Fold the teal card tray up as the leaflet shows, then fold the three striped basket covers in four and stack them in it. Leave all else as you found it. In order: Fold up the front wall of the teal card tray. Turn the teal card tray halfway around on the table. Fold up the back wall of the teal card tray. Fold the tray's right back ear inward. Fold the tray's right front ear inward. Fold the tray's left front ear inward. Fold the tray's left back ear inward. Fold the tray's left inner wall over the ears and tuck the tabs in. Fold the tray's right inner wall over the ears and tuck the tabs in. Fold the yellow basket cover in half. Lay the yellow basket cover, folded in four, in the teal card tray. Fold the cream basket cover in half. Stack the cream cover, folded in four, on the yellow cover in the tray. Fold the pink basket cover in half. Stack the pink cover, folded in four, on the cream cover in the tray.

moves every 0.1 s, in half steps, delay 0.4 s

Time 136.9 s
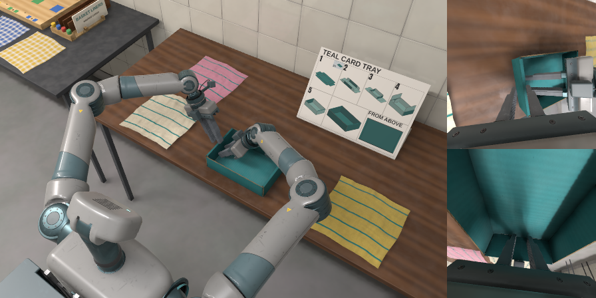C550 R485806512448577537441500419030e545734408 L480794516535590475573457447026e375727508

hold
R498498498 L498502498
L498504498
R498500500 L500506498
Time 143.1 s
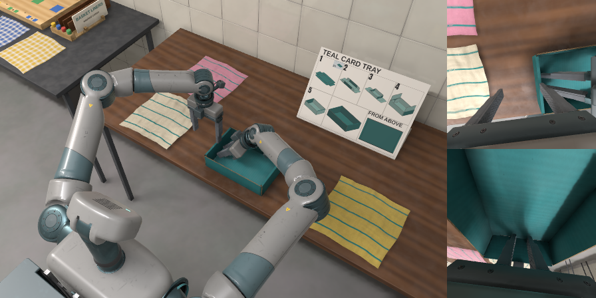C550 R483807513448577537441500419030e544735408 L470792523499600501581502441100e389712503

L498510498484500477500e456530516
L498512498479500472500
L498512498477498469500
L501512496475500469500
L503516494476500467500
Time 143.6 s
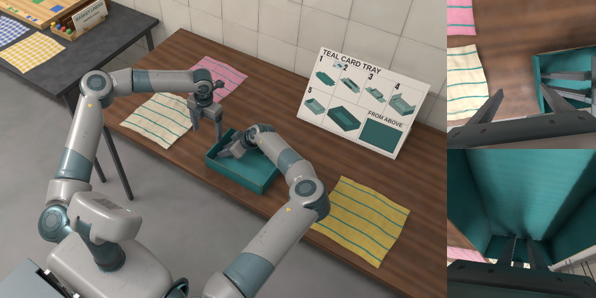C550 R484807512448577537441500419030e544735408 L470793523502600499581498441100e387713503

L505516495478500467500
L505516495479500470500
L503514494482500474500
L503512496489500484500
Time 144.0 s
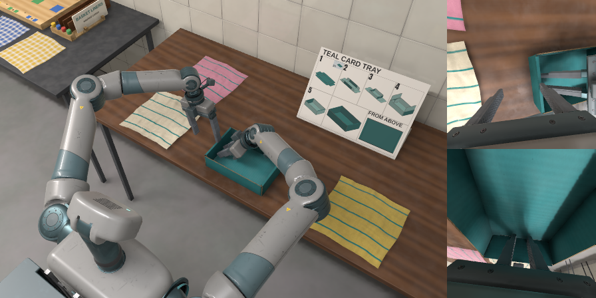C550 R484806513448577537441500419030e544735408 L470795523519597486578476443101e376721506

L503510496
L503508496e506506501
L501508496e510504502
Le510504502
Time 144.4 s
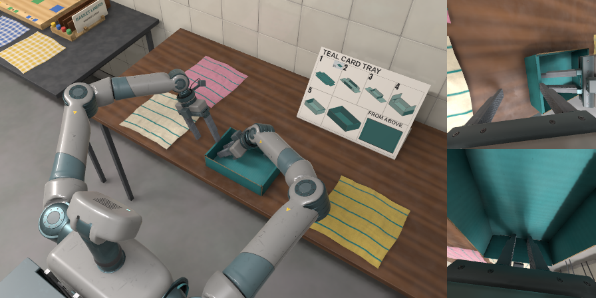C550 R484807513448577537441500419030e544735408 L470798522536590474572455447101e367731509

L498508498500500502500
hold
hold
hold
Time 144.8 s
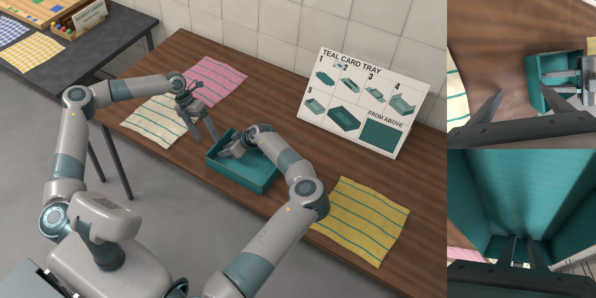C550 R484806512448577537441500419030e544735408 L471799522540587471570451448101e365733509

R498498500
hold
R496500501 L500508498
R493500503
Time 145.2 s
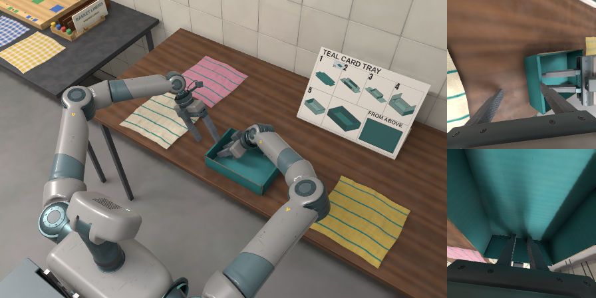C550 R484807513448577537441500419030e544735408 L471800522541586470570450449101e365733509

hold
R491498502
hold
R491498502
L501510496
R493498503
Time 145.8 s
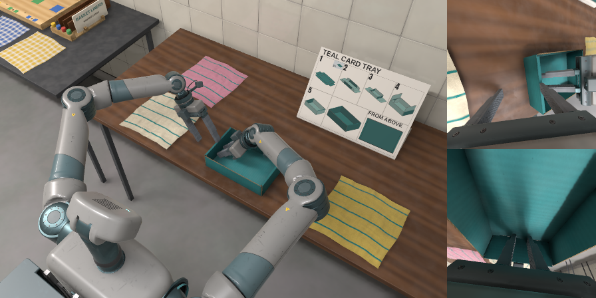C550 R484807513448577537441500419030e544735409 L471799522541586470570450449101e365734509

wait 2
R496498501 L501504496
R498498500 L501498496503500505489
R498498498 L501488494505500507500
R503500496 L501484494504500509470
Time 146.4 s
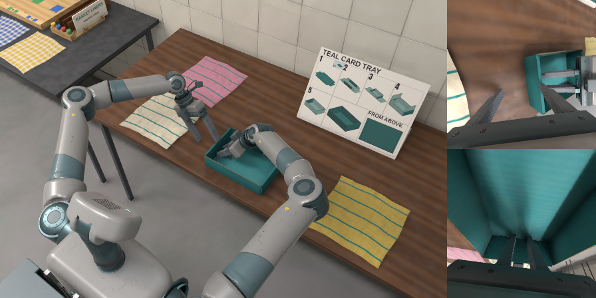C550 R483807513448577537441500419030e543735409 L471799522541586470569449449101e365734509

R503498494 L503474493506500509500
L505472493508500510468e523466494
Re498500502 L507474493510500510500
L507484493510500512481
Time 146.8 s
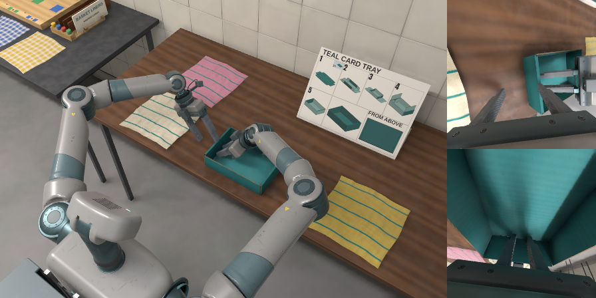C550 R483807513448577537441500419030e543735409 L471798522540587471570451449076e365733509

L510506490510500514500
L510526490510500514500
L510542490
L510548490505500505500
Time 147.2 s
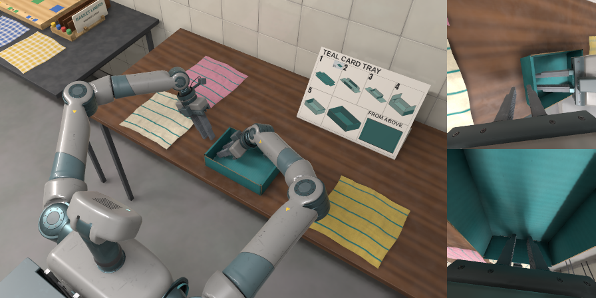C550 R483807513448577537441500419030e544735408 L472794521535590475573457446016e368728508

L508546491
L508538491
L508524491
L508512491
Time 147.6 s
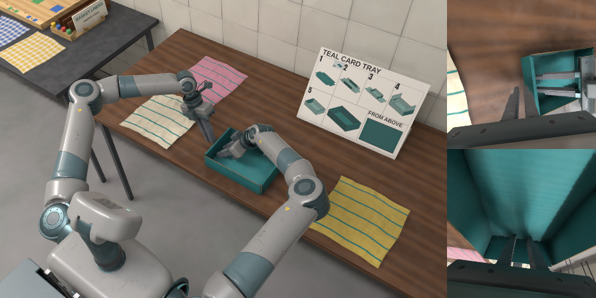C550 R483807513448577537441499419030e544734408 L473798520529594479575465445012e374726508

hold
hold
hold
hold
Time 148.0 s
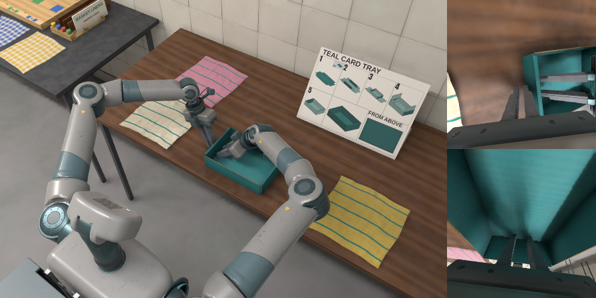C550 R483807513448577537441500419030e544734408 L475806519528594480576466444012e375729508

hold
hold
L503498496
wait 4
R498498500 L501498496
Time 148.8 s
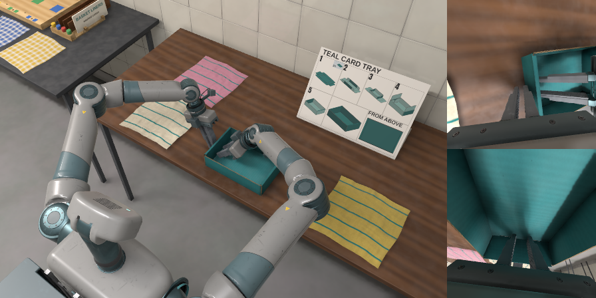C550 R483807513448577537441500419030e544734408 L475806519528594480576466444012e376729508

L503498494
R496498499 L505500495
R494498501 L505500493
L507502493
R491498502 L508502491
R491498504 L508504491
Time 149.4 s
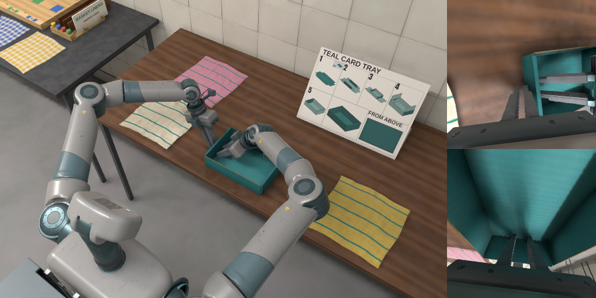C550 R483807513448577537441500419030e544734409 L476806518528594480576466444012e376729508

R489498506 L510504490
hold
hold
hold
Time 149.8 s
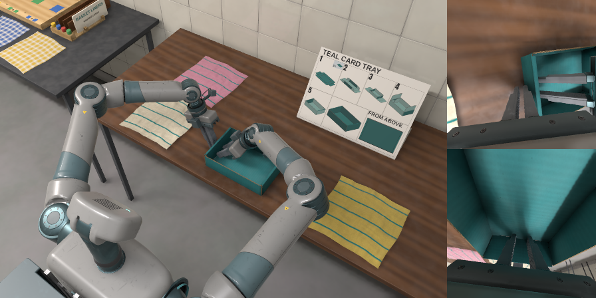C550 R483807513448577537441500419030e543734409 L476806518527594480576466444011e377729508

R489500504
R489502504
R489504502 L507504493
R489506502 L505504493e510500500
R492506500 L503502494
R494506499 L503500496
L500500498
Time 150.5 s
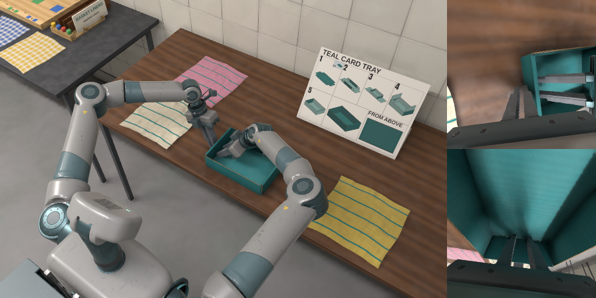C550 R483807513449577537441500419030e543734409 L476806518527594481576467444010e377729508

R496506497 L498496500
L493484503
L489470506500500500512
L484448509503500505500
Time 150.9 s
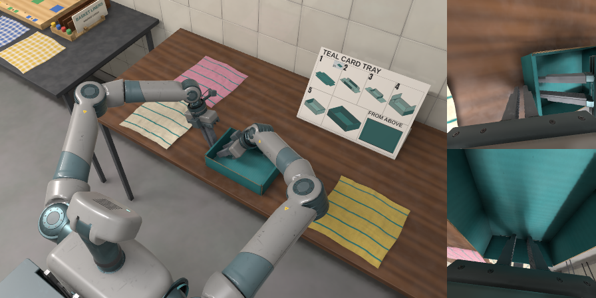C550 R483807513448577537441500419030e543734409 L476806518527594480576466444011e377728508

L484432509506500509526
L484430509511500516500
L493430503515500517528e534442484
L491450504516500521500e542446481
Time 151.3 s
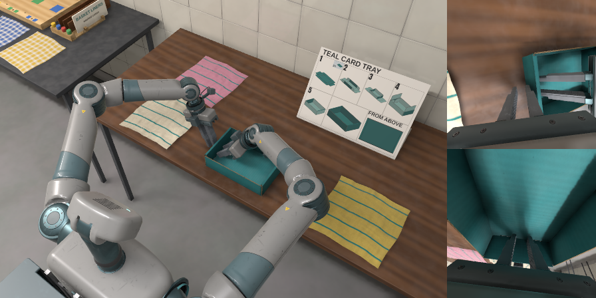C550 R483807513448577538441500419030e544734409 L475804519527594480576466444024e376728508

L500458498518502522529
L491480506518500526500
L486494510520500526500
L491500506516500521500
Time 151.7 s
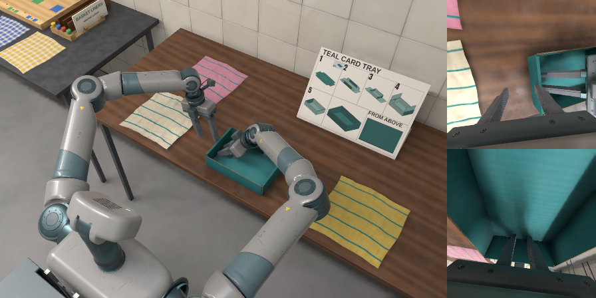C550 R484806513448577538441500419030e544734408 L471794522517598488579479443072e378720506

L496506501512500514500
L498508498
L498508498
L498506500502500502500
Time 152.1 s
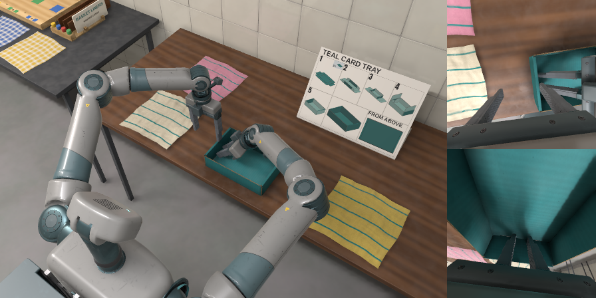C550 R483807513448576538441500419030e544735409 L470790523502600498581497441100e386712503

hold
hold
hold
hold
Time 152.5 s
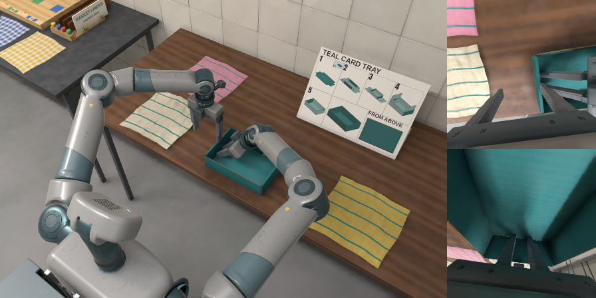C550 R483807513448576538441500419030e544735409 L470791523498600502581503441100e389711502

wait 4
L498502500
L498506500
L498510500
L498512500500500500500
L498514500
L498516500
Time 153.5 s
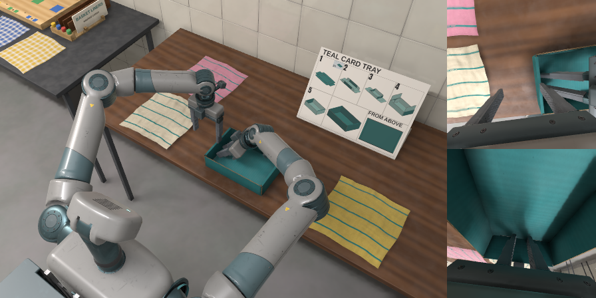C550 R483807513448576538441500419030e544735409 L470792523497600502581504441100e390711502

L498516500
hold
hold
hold
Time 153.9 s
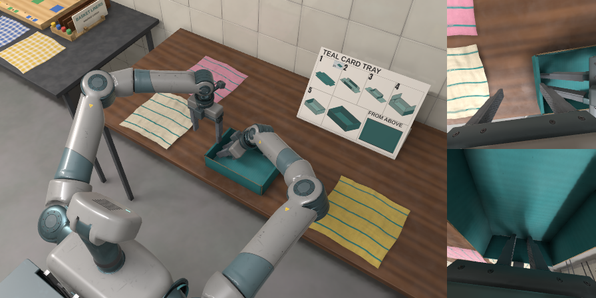C550 R483807513448576538441500419030e543735409 L470792523499600502581502441100e389712502

L498516500
L498518500
L498520500
hold
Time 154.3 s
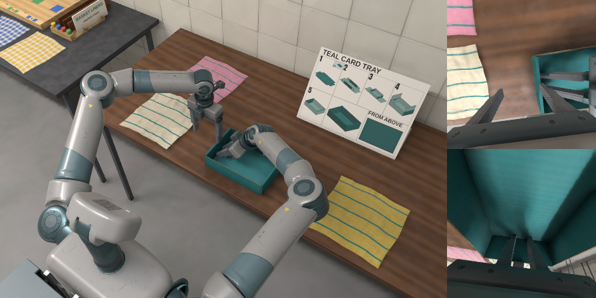C550 R483807513448576538441500419030e543735409 L470793523499600501581501441100e389713503

hold
hold
hold
L496516501
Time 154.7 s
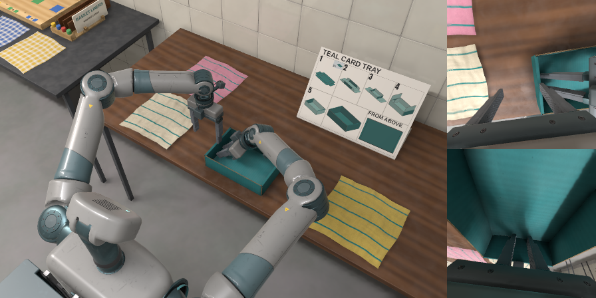C550 R483807513448576538441500419030e543735409 L470793523500600501581501441099e389713503

R500502498 L496510501
R503500496 L496506501
R505496495 L498500500
R508492491 L498498500
R512488488 L498494500
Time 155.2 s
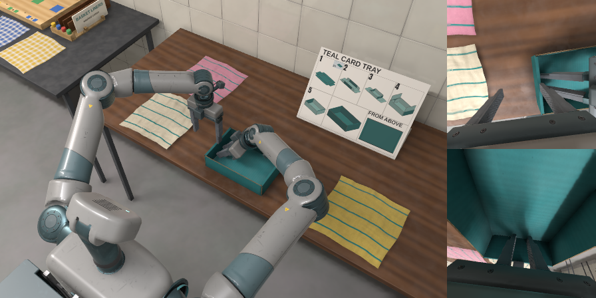C550 R483807513448576538441500419030e543735409 L470793523500600501581501441100e388713503

R517482485 L498488500
R519480483 L498482498e511488494
R522478482 L501476496
R522480482 L501476496
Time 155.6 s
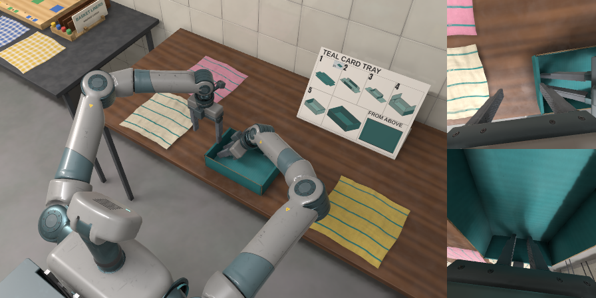C550 R484807512448577537441500419030e544735408 L470793523498600501581502441100e389712503

R515486486 L500482498
hold
R503498496
hold
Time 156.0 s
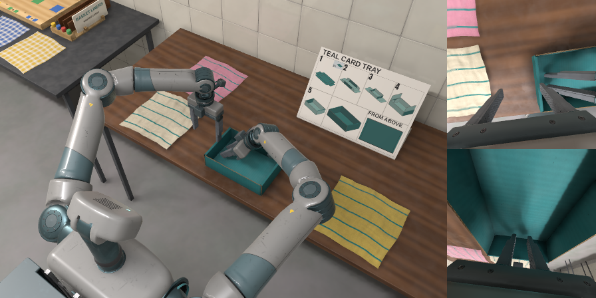C550 R487804510448577537441500419030e546733405 L470790523497600502581503441100e389710502

hold
hold
hold
R514474490 L507482485498510500470
R528450483 L513464472498518498500
